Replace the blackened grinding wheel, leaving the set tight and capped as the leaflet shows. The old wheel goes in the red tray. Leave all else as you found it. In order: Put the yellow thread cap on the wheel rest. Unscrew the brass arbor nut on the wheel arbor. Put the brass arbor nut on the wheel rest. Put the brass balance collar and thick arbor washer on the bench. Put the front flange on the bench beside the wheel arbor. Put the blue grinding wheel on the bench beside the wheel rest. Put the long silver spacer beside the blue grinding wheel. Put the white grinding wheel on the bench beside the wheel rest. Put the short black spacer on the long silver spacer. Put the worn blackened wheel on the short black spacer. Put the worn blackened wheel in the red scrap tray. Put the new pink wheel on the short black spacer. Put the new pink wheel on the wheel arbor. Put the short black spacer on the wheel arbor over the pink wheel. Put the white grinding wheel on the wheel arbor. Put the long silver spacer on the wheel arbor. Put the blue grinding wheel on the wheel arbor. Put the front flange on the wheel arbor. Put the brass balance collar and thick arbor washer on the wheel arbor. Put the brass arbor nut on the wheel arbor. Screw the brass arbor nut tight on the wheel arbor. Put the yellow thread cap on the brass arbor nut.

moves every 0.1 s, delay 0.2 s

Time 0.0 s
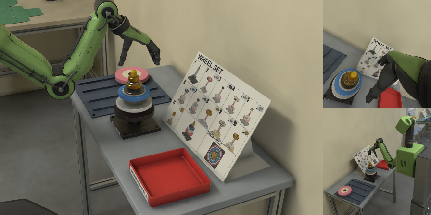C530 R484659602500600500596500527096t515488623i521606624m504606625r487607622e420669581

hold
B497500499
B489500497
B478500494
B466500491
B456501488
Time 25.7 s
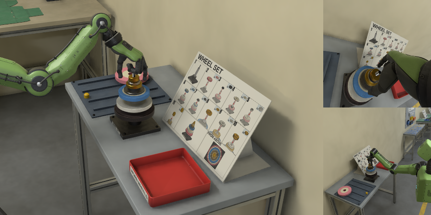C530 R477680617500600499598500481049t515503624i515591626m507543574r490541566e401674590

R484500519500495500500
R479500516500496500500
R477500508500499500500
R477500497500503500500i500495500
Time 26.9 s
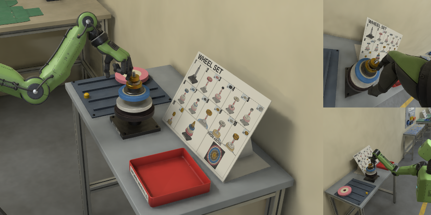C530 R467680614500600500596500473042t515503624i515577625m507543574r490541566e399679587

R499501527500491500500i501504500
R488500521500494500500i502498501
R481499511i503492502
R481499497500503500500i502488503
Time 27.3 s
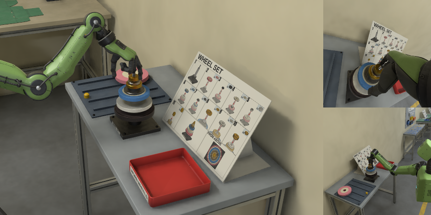C530 R471680620500600500598500483054t515503624i511601623m507543574r490541566e399677591

R484499485500507500500i500486502
R493499477500509501500i498485502
R501501472499510501500i494487501
R512502474500508501500i493497500
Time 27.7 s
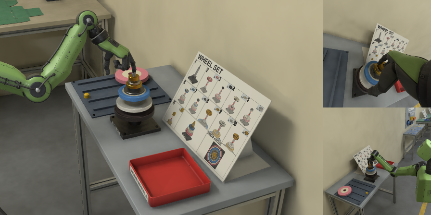C530 R465680623501600501598499482052t515503624i521598625m507543574r490541566e398681591

R520503484500504501500i496506499
R521502501500498501500i497511499
R517502515500493500500i498514499
R508501522500491500500i500512499
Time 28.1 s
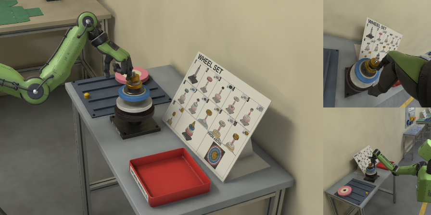C530 R467680614500600500596500473042t515503624i514577626m507543574r490541566e399679586

R499501527500491500500i502503500
R488500522500494500500i503496501
R481498512i504490503
R480498497500502500500i502488503
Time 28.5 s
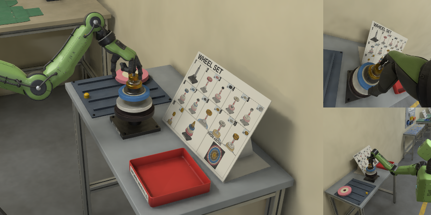C530 R472680620500600500598500482054t515503624i511601623m507543574r490541566e399677591

R484499485500507500500i500487502
R493500478500509501500i498488501
R503501473499510501500i494493500
R513501478500507501500
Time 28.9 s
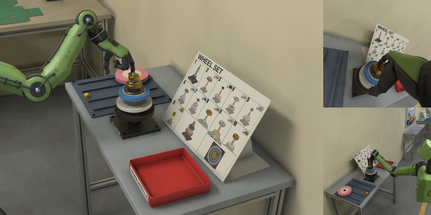C530 R465680623501600500598499482050t515503624i521592626m507543574r490541566e398681591

R519502487i496509499
R521502502500498500500i498513499
R518502514500493500500i499515499
R509501523500490500500i501513499
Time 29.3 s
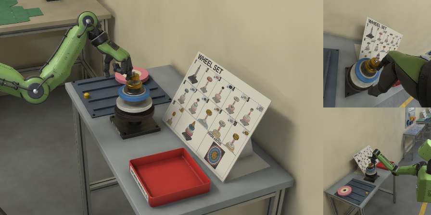C530 R467679614500600500596500473042t515503624i514577626m507543574r490541566e399679587

R499500527500491500500
R488499521500494500500i504497501
R481498510i504492502
R481499497500502500500i502489503
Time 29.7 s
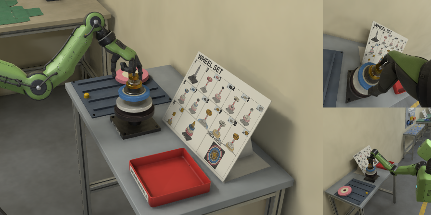C530 R471680620499600500598501483054t515503624i512601623m507543574r490541566e400677591

R485499486500507500500i500487502
R493499478500509500500i499487502
R501501473499510501500i495490501
R512502475500508501500i494499500
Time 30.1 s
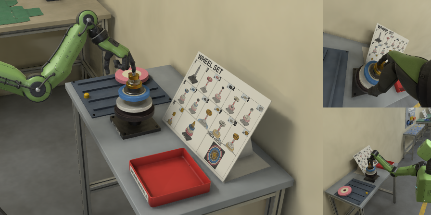C530 R465680623501600500598499483051t515503624i522596625m507543574r490541566e398680591

R520503485500504501500i495508499
R522503501500498501500i495514499
R519503514500493500500i497517499
R510502523500491500500i500515499
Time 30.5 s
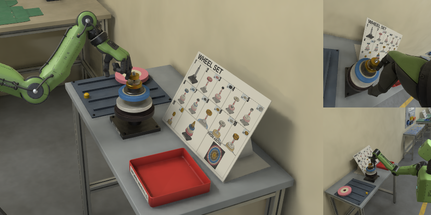C530 R467679614500600500596500473041t515503624i515575626m507543574r490541566e399679587

R498501526500491500500
R487499519500494500500i503498501
R481499509500498500500i502493501
R482499495500503500500i501490501
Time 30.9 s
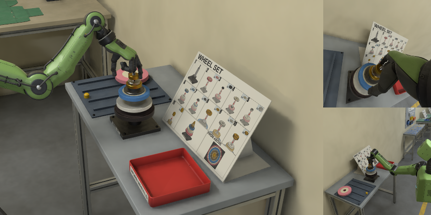C530 R471680621500600500599500483054t515503624i512601623m507543574r490541566e400677591

R485500485500507500500i499491501
R494500478500509501500i497494501
R504501474500510501500i496500500
R514501480500507501500i497506499
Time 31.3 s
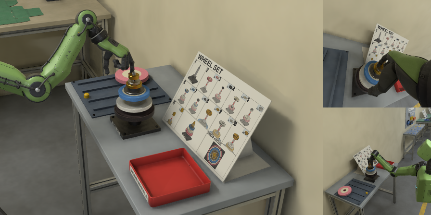C530 R464679623501600500598499482048t515503624i519588625m507543574r490541566e398681591

R520502490i498511499
R520502505500497500500i500512499
R517501512500493500500i501507500
R513500511500494500500
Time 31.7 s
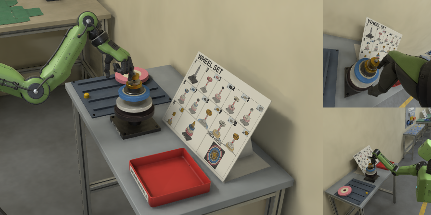C530 R468679614500600500596500473047t515503624i513587625m507543574r490541566e399679587

R510500505500497500500i503497501
R506500501i502496501
R503499499i501497500
Ri500497500
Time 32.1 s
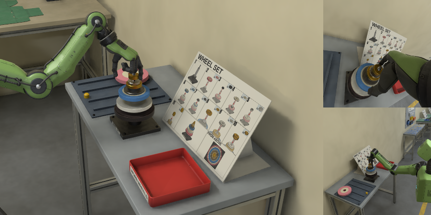C530 R473680618500600500598500479051t515503624i514595625m507543574r490541566e400676590

hold
R500500500t500504500i500495500
R504499499t500510500i500494500
R509498498500499500500t500505500i500499500
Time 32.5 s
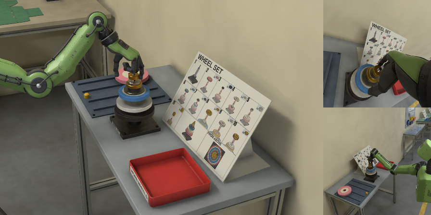C530 R474680617500600500598500480049t515503624i515591625m507543574r490541566e401675590

R511497498t500504500
R510497498500499500500t500499500i500498500
R506499499t500504500i500492500r500500499
Rt500502500i500496500r500499500
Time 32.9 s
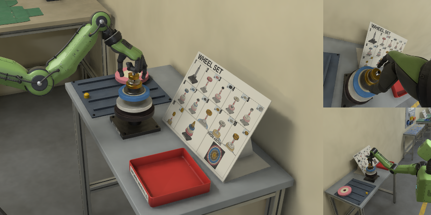C530 R478679617500600500598500481041t515510624i515589625m507543574r490541566e401673591

Rt499500500i500499500
Rt500505500i500494500
R500499500t500502500i500495500
Rt500511500i500488500
Rt500510500i500488500r500501500
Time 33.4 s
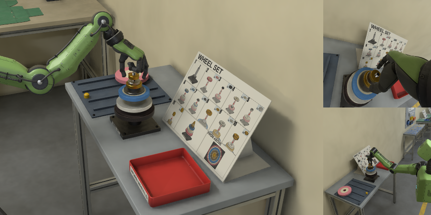C530 R479679616500600500598500481036t515512624i515582625m507543574r490540566e402672591

Rt500510500i500488500
Ri500495500
Rt501502499
Rt501507498i502492498m500500498r500500498
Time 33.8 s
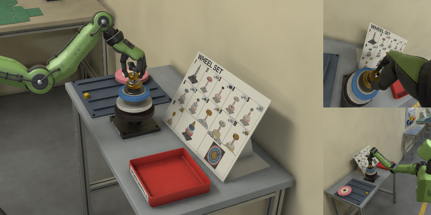C530 R479679616500600500598500481021t515521625i515571626m507543574r490540566e402672591

Rt501512497i502487496m500500497r500500497
Ri502488497m500500497
R500495501500499500500t501514497i501487497m500500497r500500497
R500489501500498500500m500500497r500500497
R499482501500498500500m500500497
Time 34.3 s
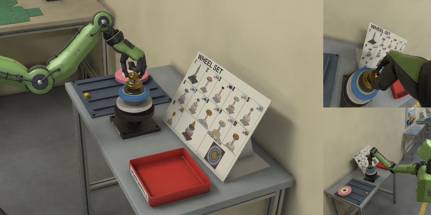C530 R479679616500600500598500481020t515522624i515569625m507543571r490541563e402672591

R499478500500497500500m500500497r500501497
R500472501500496499500
R499471505500494500500i502486497m500500497r500501497
R496484521500491500500
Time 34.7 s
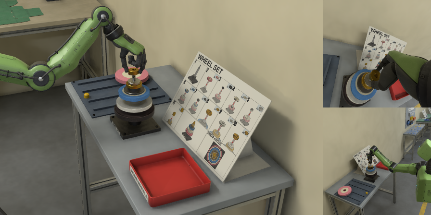C530 R479673616500600500599500484019t515522624i515570625m507543567r490541560e403669592

R493503539500488500500
R491519550500486500500t501513498m500501498r500501498
R490526553500486500500
R490528553500486500500
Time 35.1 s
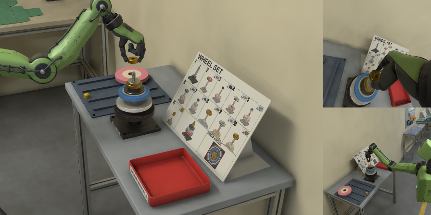C530 R478666624500600500600500496019t515522624i515569625m507543565r490542557e403665598

R491529553500486500500
R491530552500486500500
R491533550500487499500
R493540542501489499500
